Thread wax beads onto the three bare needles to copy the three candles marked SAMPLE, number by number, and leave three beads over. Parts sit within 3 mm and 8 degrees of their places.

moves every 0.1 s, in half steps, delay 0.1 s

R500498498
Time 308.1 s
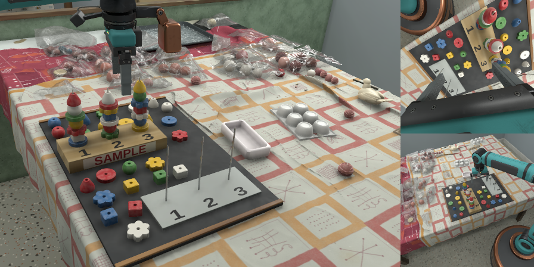C531 R462601463500600500467500594110

R501492504500502500500
R504484512500506502491
R513486534499518506500
R525498561498530510493
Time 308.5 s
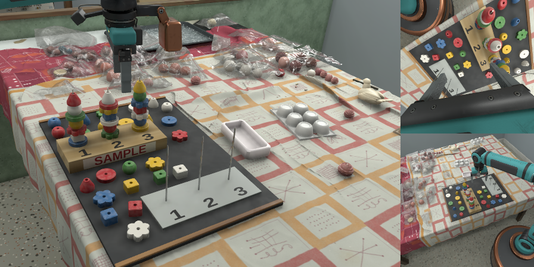C531 R463599465499600500470500595101

R535512584496542515500
R538522595496546517493
R539524601498550516500
R539524601500550516493
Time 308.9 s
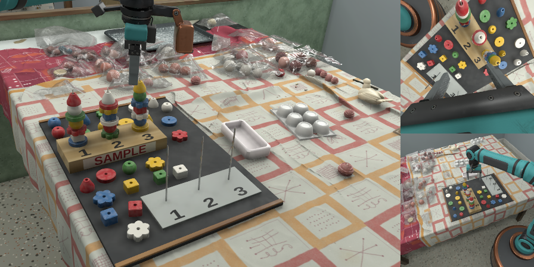C531 R468602479491600499493500600086

R541524601503550518500
R542526603503550518493
R542526603505550518500
R542526603505550518493
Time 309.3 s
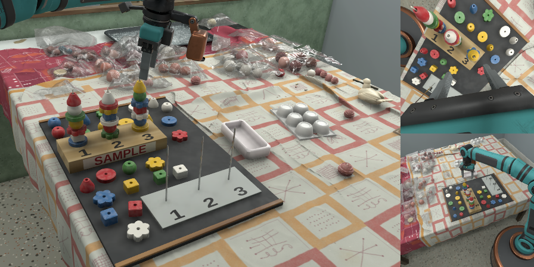C531 R475606496482598504520500598072

R540532603507550517500
R542540603506550515496
R536566594508546513500
R531594576508540511500
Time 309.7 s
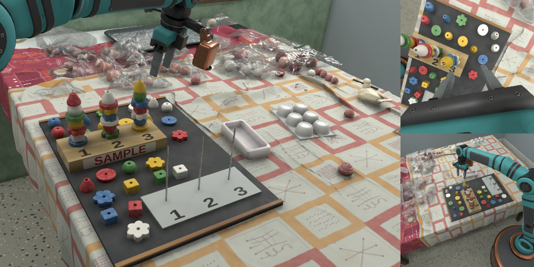C531 R481612512475596512545500589061

R523622559505530509500
R519636544505524507496
R515638534505518505500
R512628527505516503500
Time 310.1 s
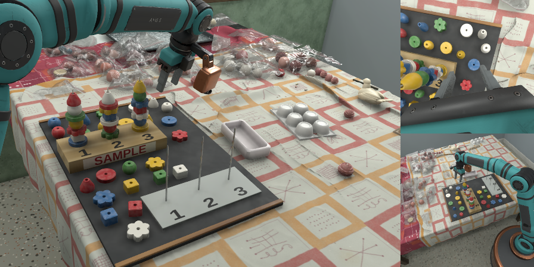C531 R485632521473595518558501582057

R509602519
R504574512502508502500
R501546504
hold
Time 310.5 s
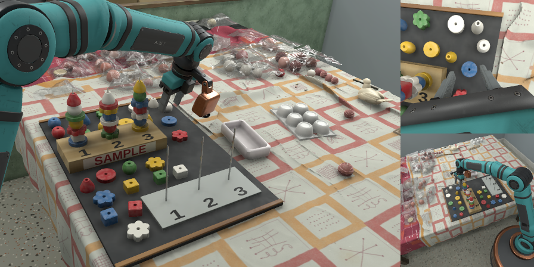C531 R486647523473594521562500579057

hold
hold
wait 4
R497494496
hold
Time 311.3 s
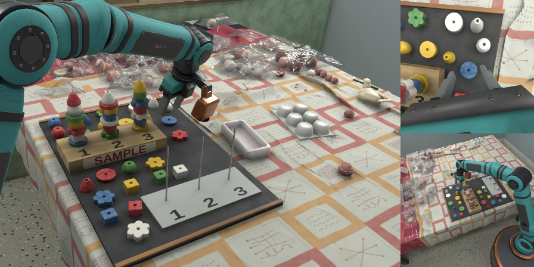C531 R486648523473594521562500578057

hold
hold
R500496498
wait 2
R500510498
R502526500500498498500
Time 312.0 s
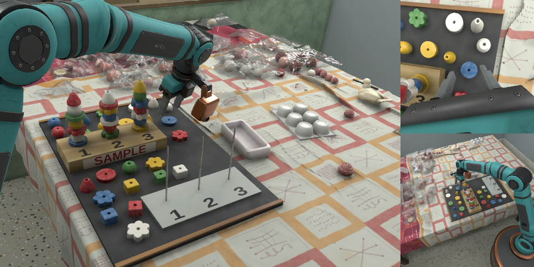C531 R486648523473594521562500578057

R502542500
R502550500
R500544498
R500534498
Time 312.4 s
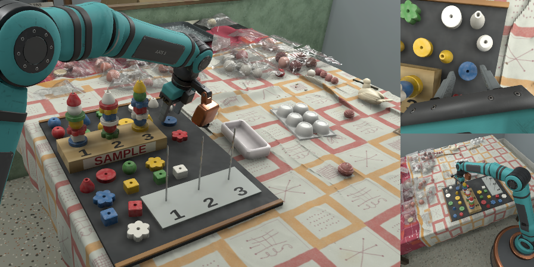C531 R486655523473594521561500579057

hold
R500508498
hold
R500498498502500500480
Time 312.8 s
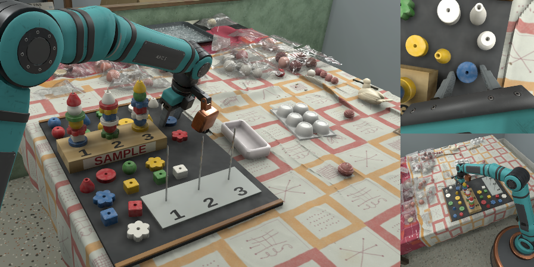C531 R486658523473594521561500579057

hold
hold
R498496498500500500500
hold
hold
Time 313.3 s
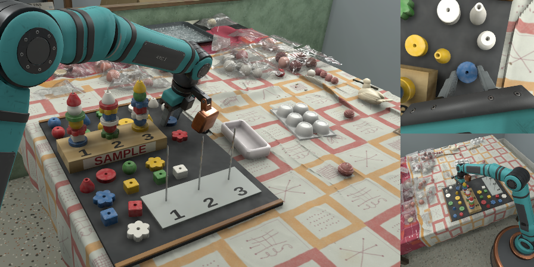C531 R486658523473594521561500579046

hold
R499478496
R501458490
R502436459500498500500
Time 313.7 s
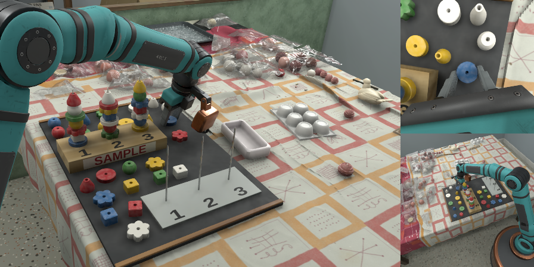C531 R486656523473594521561500579046

R503422425500494500500
R505418394500492500500
R506418376500490500500
R507424370500488500500
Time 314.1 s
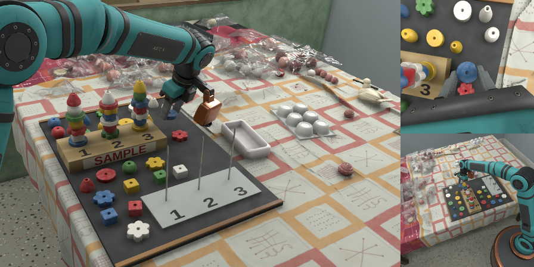C531 R487644510473594520559499581046

R506426366500488500500
R506426366498488500500
R504426366498490500500
R506426366498490500500
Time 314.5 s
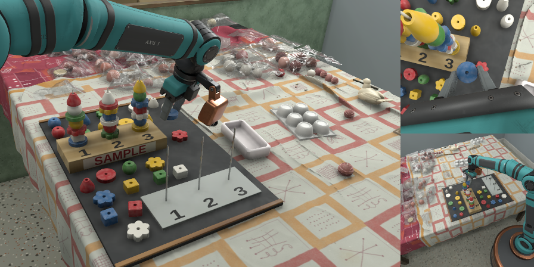C531 R488633490471594519554499584046

R506426366498488500500
R506428364498488500500
R506432362500488500500
R505440358500488500500
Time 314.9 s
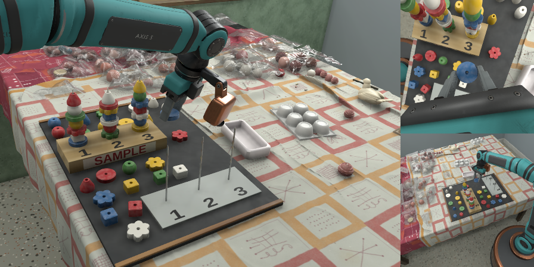C531 R489622469470594517549500587046

R507448355500488500500
R509456353498488500500
R507464353498488500500
R506474362498488500500
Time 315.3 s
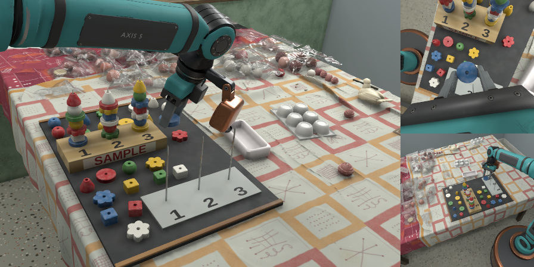C531 R491615447469594516543499590046

R504486380498490498500
R503502413
R502512447
R502514473498498500500
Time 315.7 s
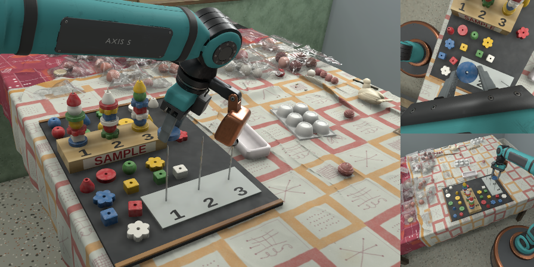C531 R491615432469594514540500592046

hold
hold
R497500496
hold
hold
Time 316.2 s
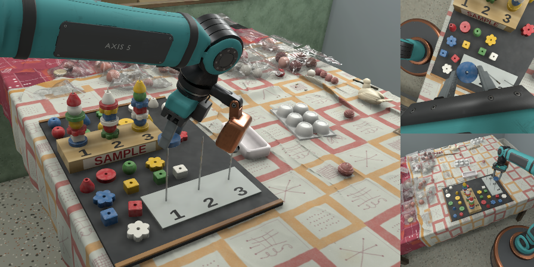C531 R492616430469594513539500592046

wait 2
R498500500
R496504501
R496512501
R496520501
R498534498
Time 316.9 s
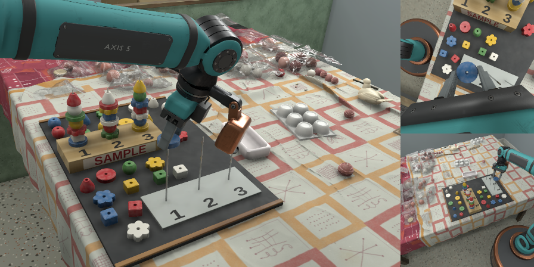C531 R491617431469594513539500592046

R498550498502500500500
R498578498
R498602498
R500620500
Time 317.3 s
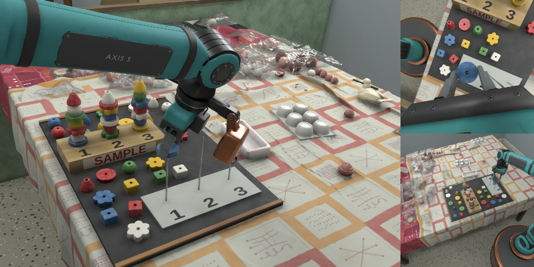C531 R491626431468594514539500592046

R500628500
R500624498
R500612498
R498588498
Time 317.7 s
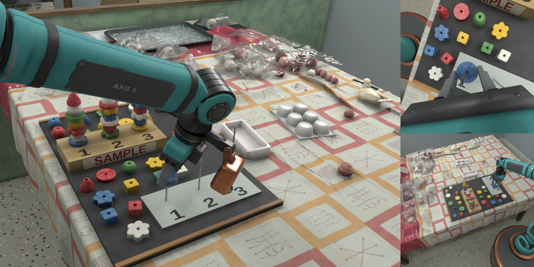C531 R491646431468594514539500592046

R498560498500500498510
R498532498
hold
hold
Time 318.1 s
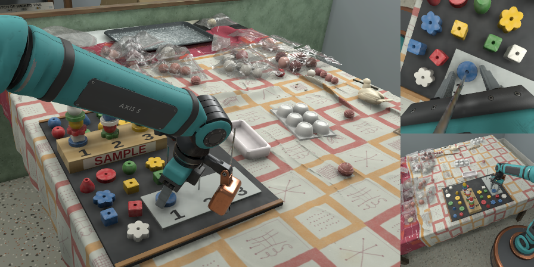C531 R491656431469594514539500592056

hold
hold
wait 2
R500478498
R500454498
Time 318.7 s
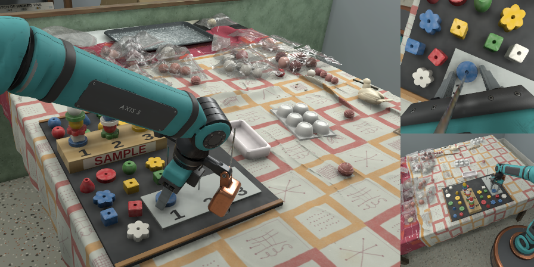C531 R491656431469594513539500592056

R498414498
R498382500
R498360502500496500500
R501350506500492500500
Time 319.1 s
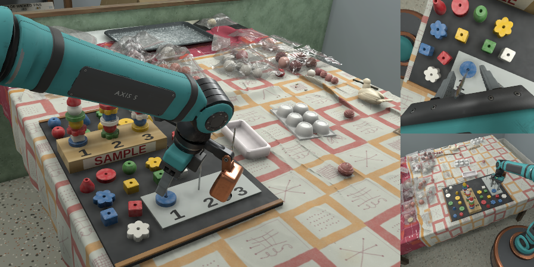C531 R491640431469594513539500592056

R502348512500486500500
R503354520500480500496
R504386530500470502500
R508426541500460502497
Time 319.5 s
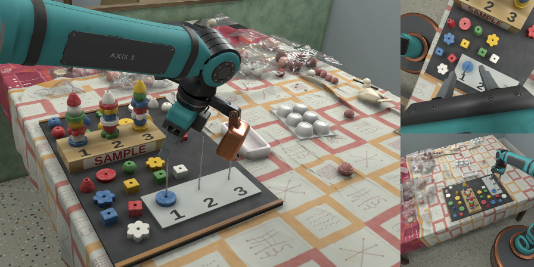C531 R492618434468594510530499595052

R511466549500452502500
R512492553500448500500
R512508555500446500500
R512516555500446500495
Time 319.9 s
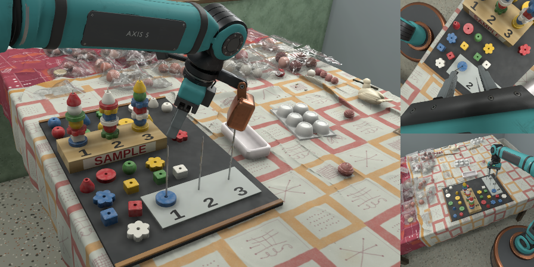C531 R494615441466594501504500600049

R512522555500448500500
R512528553500448500497
R510540553500448500500
R512556551500450500500
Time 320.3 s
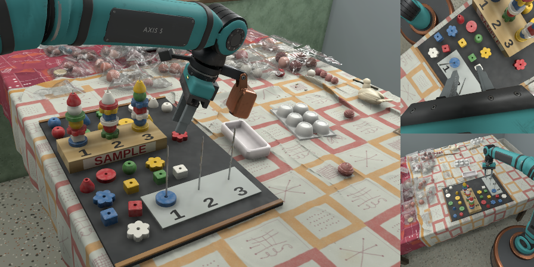C531 R496619450467594492475500597041

R509586545500456502500
R507612533500466500500
R504622524500476500500
R502616514502484500500
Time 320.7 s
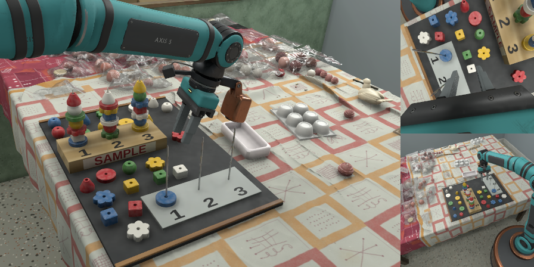C531 R497635457469594485456500590041

R501590508
R500564502
R500534500
R500516498
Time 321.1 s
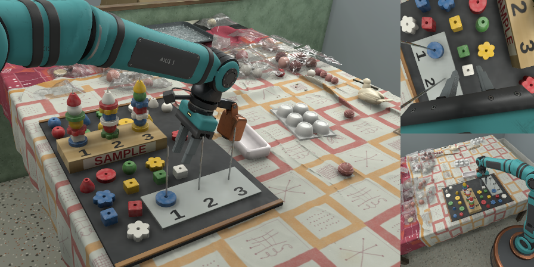C531 R498647458470594484452500588041

hold
hold
hold
R498510498
R498524498
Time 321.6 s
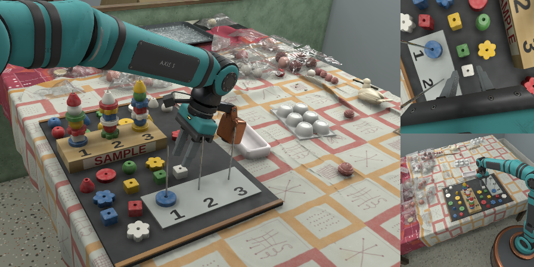C531 R498648458470594484452500588041

R498540498
R500546498
R500540498
R500530498
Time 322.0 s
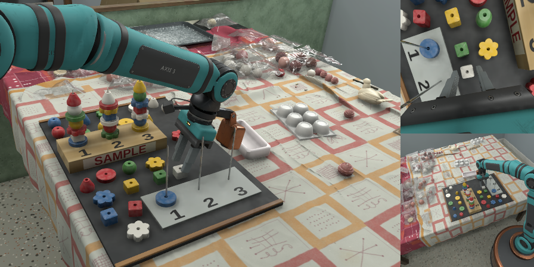C531 R498654458470594484452500588041

hold
hold
hold
R498498498500500500479
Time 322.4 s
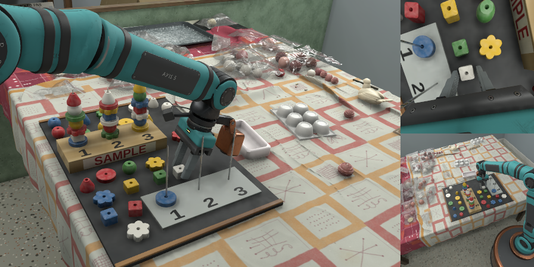C531 R498657458470594484452500588041

hold
hold
hold
hold
hold
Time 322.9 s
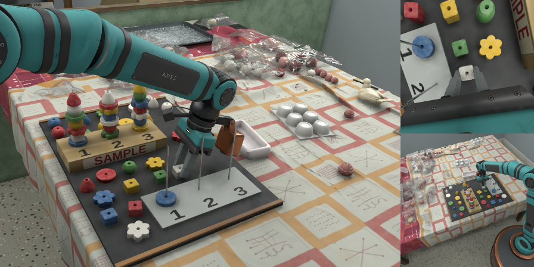C531 R498657458470594484452500588029

R499478496
R499456496500496500500
R496426488500484500500
R495404481500470500500
R492396475500460500500
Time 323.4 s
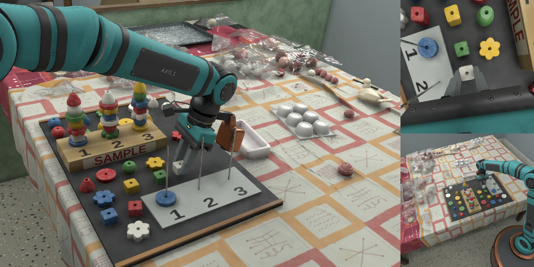C531 R497651457471594483449500586029

R492402471500454500500
R491418469498450500500
R493432467498448500500
R493444467498448500500
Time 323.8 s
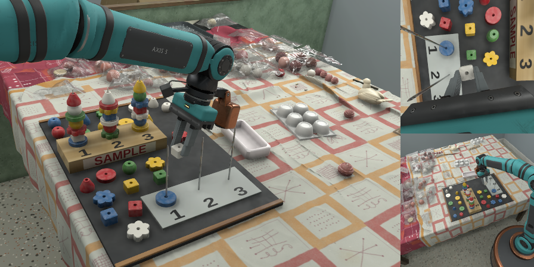C531 R496636453476594476429500571029

R493448467500450500500
R493450469500450500500
R491450469500450500500
R491450469500448500500
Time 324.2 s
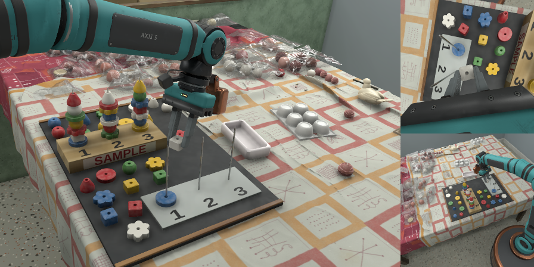C531 R495629448483594470413500549029

R491450469500448500500
R491452467500448500500
R491452467500450500500
R493452467500450498500
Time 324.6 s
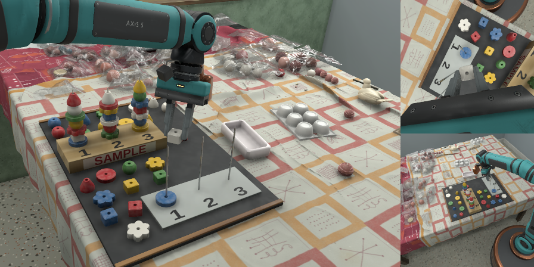C531 R494621444492594467403500523029

R493454469500450498500
R491460469500450500500
R491470469500448500500
R491480467500448500500
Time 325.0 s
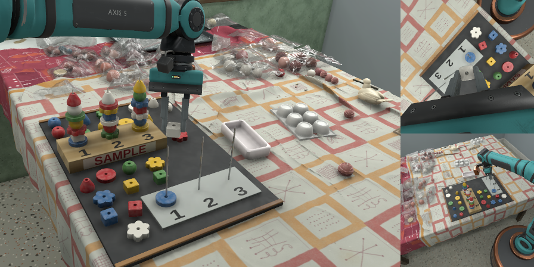C531 R493615439502594466400500496029

R493486467500448498500
R493490467500450500500
R493494469500450500500
R492496471500454500500
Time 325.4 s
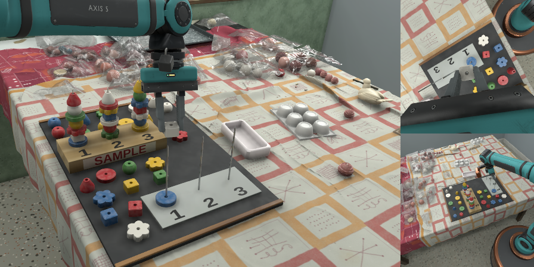C531 R492613434511594468405500468029

R492500475500460500500
R495506481500472500500
R496514488500482500500
R499514494
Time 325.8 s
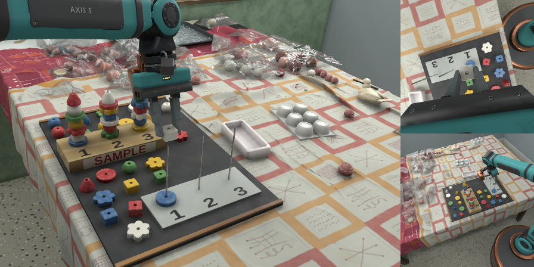C531 R491614431517594471414500450029

hold
hold
hold
hold
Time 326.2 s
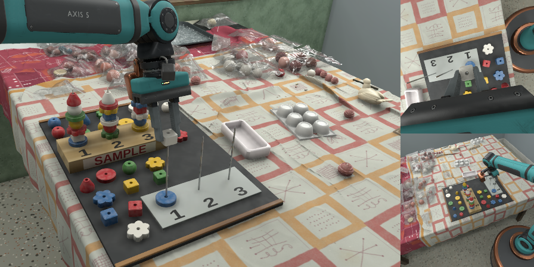C531 R491615431518594471415500447029

R497500496
R497504496
R497512496
R499520496
R500532498
R500544498
